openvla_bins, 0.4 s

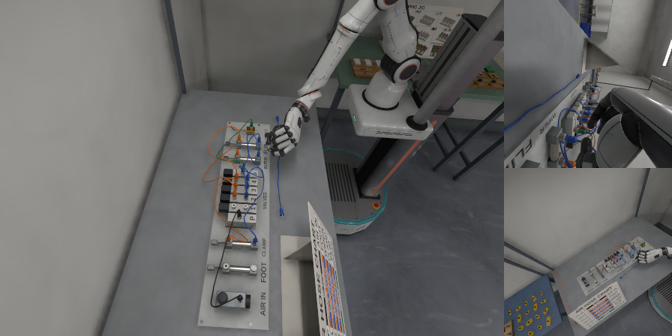R 61 -86 1063, -86 46 23, 22 74 -64, 9, tips 24 45 154, 25 89 157, 9 62 102, -14 57 91, -31 56 81. Base. Camera 903, 6 -59 -80

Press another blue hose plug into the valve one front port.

129 122 119 125 133 128 33 128 121 128 127 134 127 128 128 129 128 128 128 129 127 130 128 128 128
